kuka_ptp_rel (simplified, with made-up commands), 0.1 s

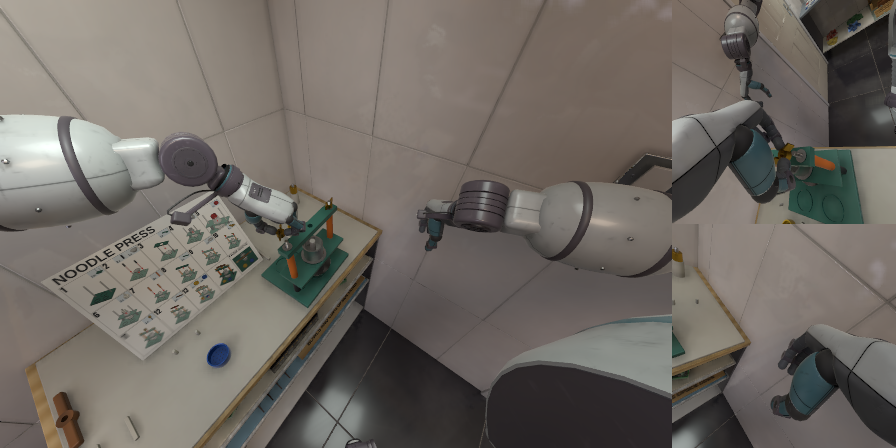R joints 19 84 -25 138 37 -77 82, 476 -398 1034, 0 0 -100, 91 -42 0, 48, tips 21 23 153, 34 92 154, 10 92 155. L joints 108 47 -104 121 106 -43 -47, 522 11 1122, 24 -8 -97, 31 95 0, 7, tips 25 -38 133, 27 -75 135, 9 -56 79. Torso joints 558. Base. Head -15 46. Camera 120 -21 1540, 67 -18 -72, -26 -97 0

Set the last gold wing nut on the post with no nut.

R: GRIP(48.9)
L: PTP_REL {A1 -0.91, A2 -0.17, A3 0.40, A4 -0.56, A5 1.31, A6 0.11, A7 -0.79}
L: GRIP(0.0)
